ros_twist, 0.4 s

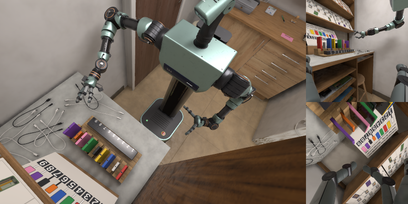R 554 -356 1095, 96 24 -16, -7 74 67, 54, tips 0 -9 145, 12 103 128, -12 21 146. L 165 169 903, 56 -80 20, -81 -58 -5, 126, tips 0 96 132, 12 -103 128, -12 -103 128. Base. Camera 633 105 1848, -40 -18 -90, -61 78 12

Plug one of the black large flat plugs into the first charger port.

right_twist: {linear: {x: -0.003, y: -0.019, z: -0.011}, angular: {x: 0.01, y: -0.03, z: -0.10}}
right_gripper: {position: 0.054}
right_thumb: {thumb_x: 0.000, thumb_y: 0.000, thumb_z: 0.000}
right_index: {index_x: 0.000, index_y: 0.000, index_z: 0.000}
right_middle: {middle_x: 0.000, middle_y: 0.000, middle_z: 0.000}
left_twist: {linear: {x: 0.000, y: 0.000, z: 0.000}, angular: {x: 0.00, y: 0.00, z: 0.00}}
left_gripper: {position: 0.126}
left_thumb: {thumb_x: 0.000, thumb_y: 0.000, thumb_z: 0.000}
left_index: {index_x: 0.000, index_y: 0.000, index_z: 0.000}
left_middle: {middle_x: 0.000, middle_y: 0.000, middle_z: 0.000}
cmd_vel: {linear: {x: 0.000, y: 0.000}, angular: {z: 0.000}}
